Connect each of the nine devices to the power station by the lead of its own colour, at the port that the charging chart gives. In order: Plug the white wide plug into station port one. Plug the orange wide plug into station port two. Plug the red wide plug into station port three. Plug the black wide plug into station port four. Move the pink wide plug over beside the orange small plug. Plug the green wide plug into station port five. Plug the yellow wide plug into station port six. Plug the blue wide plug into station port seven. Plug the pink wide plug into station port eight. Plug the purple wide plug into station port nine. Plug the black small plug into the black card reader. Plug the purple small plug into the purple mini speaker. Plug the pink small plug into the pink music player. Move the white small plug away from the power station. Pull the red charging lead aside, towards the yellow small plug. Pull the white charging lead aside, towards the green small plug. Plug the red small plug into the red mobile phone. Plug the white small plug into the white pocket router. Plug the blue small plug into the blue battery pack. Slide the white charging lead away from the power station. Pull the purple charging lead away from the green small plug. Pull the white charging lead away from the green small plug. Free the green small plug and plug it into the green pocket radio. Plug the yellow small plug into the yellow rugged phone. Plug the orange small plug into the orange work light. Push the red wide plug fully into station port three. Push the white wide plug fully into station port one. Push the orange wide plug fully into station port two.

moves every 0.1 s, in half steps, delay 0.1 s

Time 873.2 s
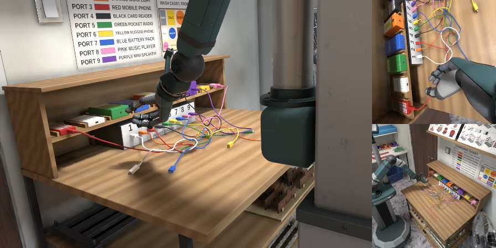C515 R464547467406521527532583546018t515530624i523563625m506563625e542442403

B561500501
B554500501
B544500501
B531500500
B518500500
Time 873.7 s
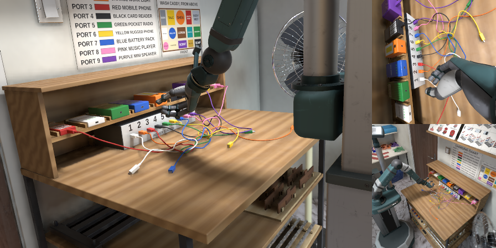C515 R480547488406521527531583546018t515530624i523563625m506563625e558442423

hold
hold
hold
R498502491509492496500 B501500500
R496504483518482492500
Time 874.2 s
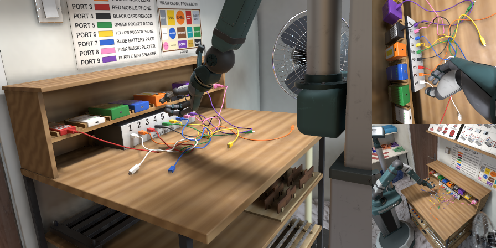C515 R480547488406521526531583547018t515530624i523563625m506563625e559442424

R490508471529472488500
R488512462539464484500
R487518458543460481500
R486522456543460481500
R486526456545462482500
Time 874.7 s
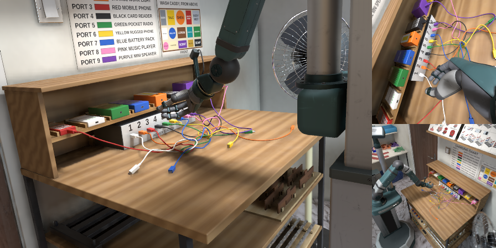C515 R478551478405530504521556580018t515530624i523563625m506563625e556445424

R486528456547462482500
R486530454548462480500
R485530451548464480500
R486532454549464483500
R487536452549466483500
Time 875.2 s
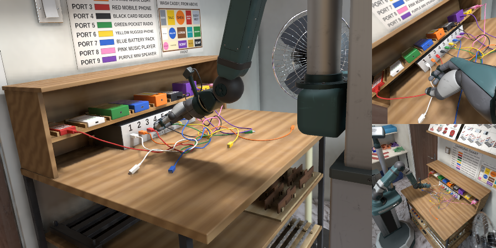C515 R474560466413548490496514599018t515530624i523563625m506563625e550451423

R487538452549466483500
R486540454549468483500
R489536460540474487500
R492528471529482492500
R496514483515490495500
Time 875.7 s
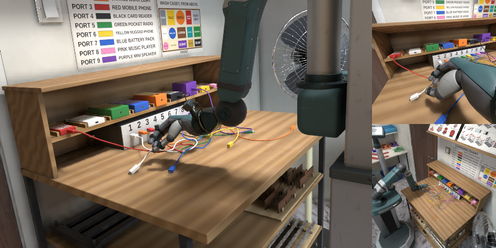C515 R472569456423563491472478593018t515530624i523563625m506563625e543460422

hold
R500500498
hold
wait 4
R484500500493502504500t500501500i500499500m500499500
R465502500484504508500
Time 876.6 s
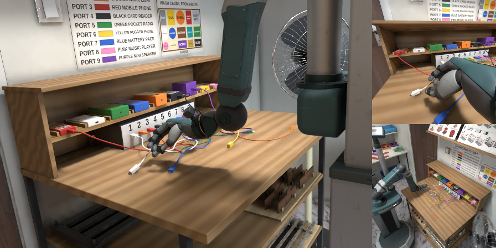C515 R472570455424564491470477593018t515530624i523563625m506563625e542461422

R449504498477506511500
R441508497475506511500
R453520497480504508500
R475534500488502506500
R492538500495502503500
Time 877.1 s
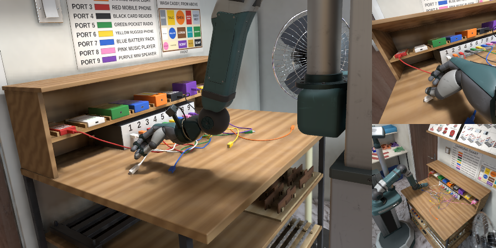C515 R459573454418555483475492597016t515531624i523562625m506562625e538468421

R498534500
R502524500
R502514500
R502508499
R502506499
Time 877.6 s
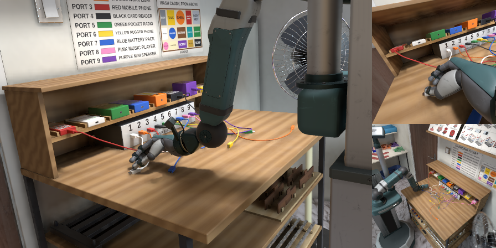C515 R459579454417554483476493597016t518532624i523562625m506562625e537473421

R505506495502500499500t496499500
R508504494504498499500t495498500
R511504490508498502500t494498500
R511504490510496502500t493496500
R508506492510496502500t492496500
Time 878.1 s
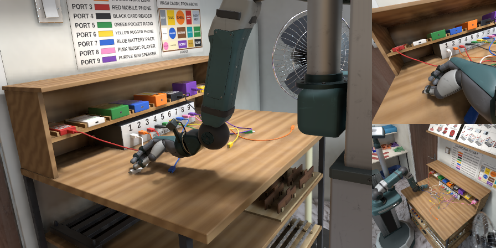C515 R460579453417553484475490596015t519533624i523562625m506562625e536473421

R505504495510498502500t495498500
R503502497506498501500t501500500
R502500499t502502500i500499500m500499500
Rt503506499i500497499m500497499
Rt502510498i500496499m500496499
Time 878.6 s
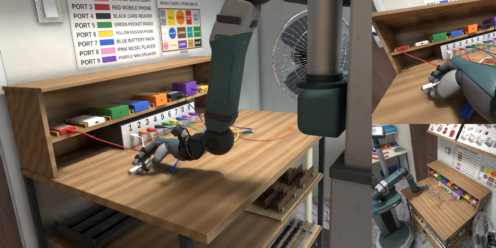C515 R461580452417554485473484595016t514531624i523562625m506562625e536475421

Rt501499500i500501500m500501500
Rt500496501m500502501
Rt500494502m500503501
Rt500497501
hold
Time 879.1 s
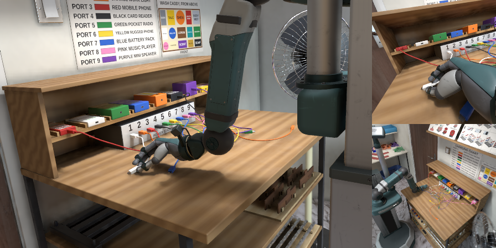C515 R461580452417554485473484595016t515531624i523562625m506562625e536475421

R500496500m500499500
R498490501499500498500
R495484503497500495500
R488482509492502490500
R483488512487502487500m500501500
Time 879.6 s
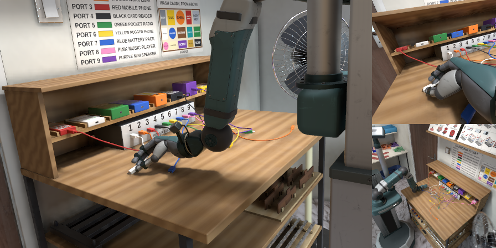C515 R460578452418555484473487595016t515531624i523562625m506562625e537471421

R485500511488502489500
R492510506494500492500
R497514503499500496500
R502512500
R502508499498500500500t498500500
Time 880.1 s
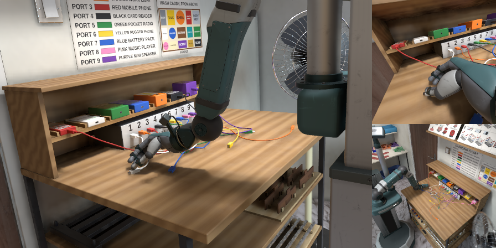C515 R458579454422560482473495596016t518531624i523562625m506563625e537470421

R503506497t496500500
R506504493t495499500
R508504492t494498500
R508504492
R505504495502498500500t493496501
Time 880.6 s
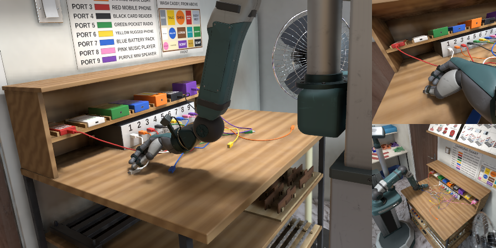C515 R459579453422560481473496596014t518533624i523562625m506563625e537470420

R502504499t493498500
Rt500499500
Rt502501500
Rt503501500
Rm500499500
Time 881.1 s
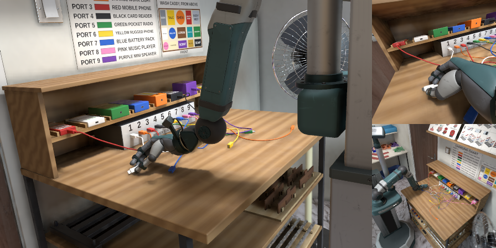C515 R459580452422560481473495596017t514530624i523562625m506563625e537470420

hold
hold
hold
R503500497508496502500
R504502493514494503500
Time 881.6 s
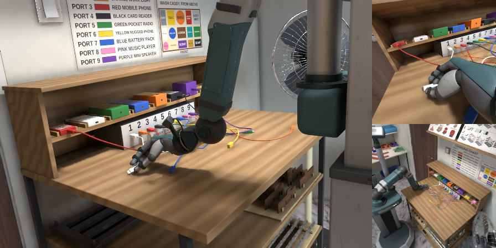C515 R459580452422560481473494596017t515531624i523562625m506562625e537470420

R503502495510496502500
hold
hold
hold
R501502494511496505500t501504500i500498500m500496500
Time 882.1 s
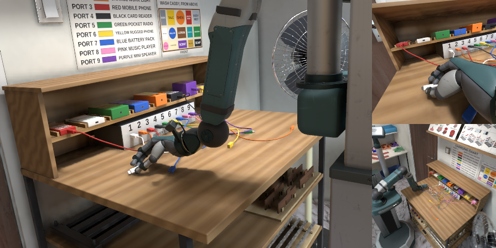C515 R460580452422560483471488595016t515531624i523562625m506562625e537471420

R500502490521494509500t501505500i500496500m500495500
R501502488524492512500t500505500m500495500
R500502490522494511500t500500499i500496501m500500499
R501500494515496508500t500499500i500496501
Ri500495500
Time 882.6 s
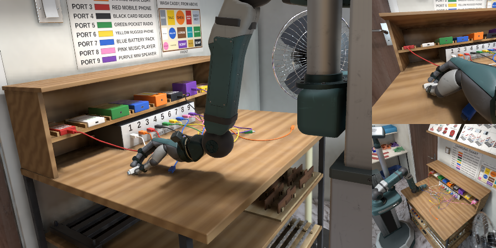C515 R460580450418556489467470590009t516535624i524558626m506560625e535477420

Ri500493499
Rt500504499i500497498m500498499
Rt500507498i499497498m500496499
hold
Rt500508498i499497499m500496499
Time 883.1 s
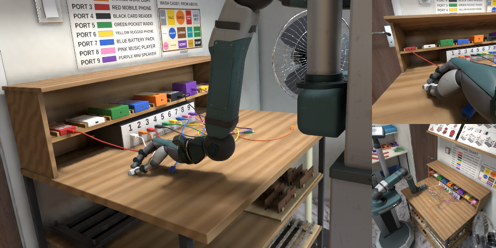C515 R460580449418556489467469589004t516536624i523553624m507559625e535477420

Rt501508497i499496499m499496498
R500498500t501510496i499495498m499494497
R500486500t501512495i499494498m499493497
R500476500i499495498m500493497
R500480498t500511496m500492497
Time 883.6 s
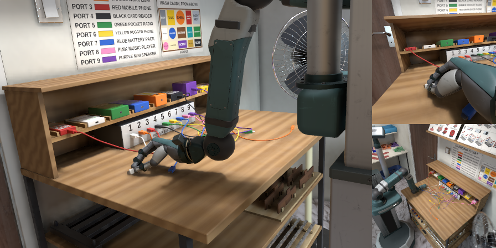C515 R460579449418556489467469589000t516540622i523550624m506558624e535476420

hold
Ri499496498
Rm500491496
R500498502t499510497i499496499
R503484505t499509497i500497499m499492497
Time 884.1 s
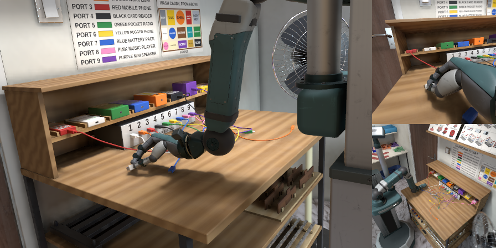C515 R460577449418556489467469589000t516540622i523549623m506558624e535474420

R508466510500502500500
R513444515500504500500t499509497i500499499m499494497
R517430523500506500500i500499500m500493497
R525436533500508500500
R532454540500510500500t498508497
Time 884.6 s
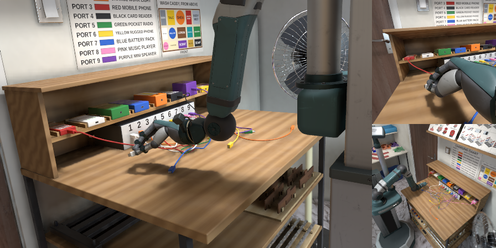C515 R463565453417556492470469590000t516539623i523549624m506557624e541462420

R532476540500510500500i499497499
R525492533500508500500
R516500520
Ri499498499
hold
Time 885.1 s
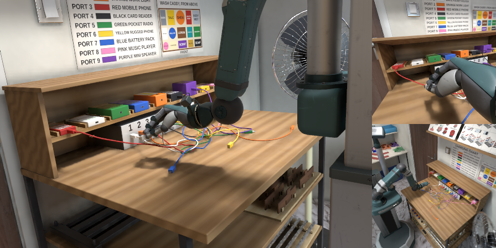C515 R469560461417556497476469592000t516539623i523548624m506557624e544459423

hold
B496500500
B486500500
B472500500
B459500500
